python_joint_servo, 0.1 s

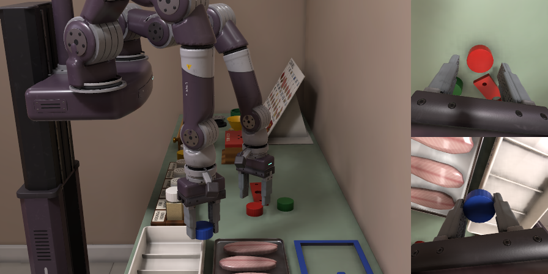R joints 30 33 62 86 -1 0 -147, 299 -325 101, -1 0 -100, -88 -47 0, 45. L joints -32 96 -27 93 -1 19 83, 431 -46 51, -1 1 -100, -77 64 1, 64. Torso joints 886. Base. Camera 356 -1360 649, -4 95 -31, 100 3 -3
right.servo_j([0.517, 0.571, 1.074, 1.506, -0.010, -0.005, -2.571])
right.gripper.move(0.045)
left.servo_j([-0.566, 1.669, -0.478, 1.618, -0.012, 0.340, 1.451])
left.gripper.move(0.064)
torso.move(0.886)
base.move(0.000, 0.000, 0.000)

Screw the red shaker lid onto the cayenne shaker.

right.servo_j([0.515, 0.568, 1.078, 1.503, -0.001, -0.003, -2.578])
right.gripper.move(0.035)
left.servo_j([-0.565, 1.716, -0.465, 1.568, 0.002, 0.326, 1.437])
